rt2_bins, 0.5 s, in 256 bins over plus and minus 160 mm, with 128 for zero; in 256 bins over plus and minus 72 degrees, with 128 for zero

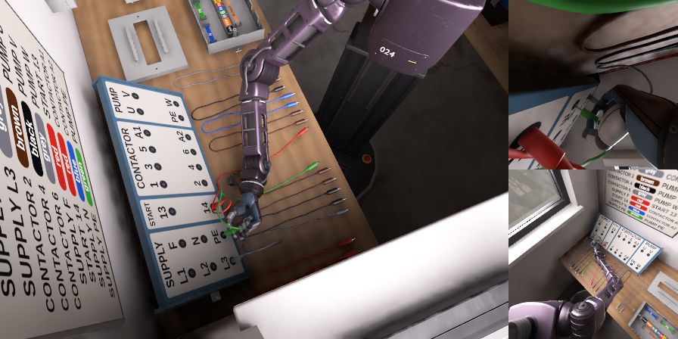R 643 -191 89, 89 -27 37, 43 78 -45, 1, tips 16 29 90, 15 48 91, 5 38 52, -8 36 46, -18 35 42. Base. Camera 760 -109 958, -32 -11 -94, -43 90 4

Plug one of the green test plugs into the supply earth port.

0 128 128 127 128 128 128 255 129 133 125 130 124 124 128 128 128 128 128 128 128 128 128 128 128 128
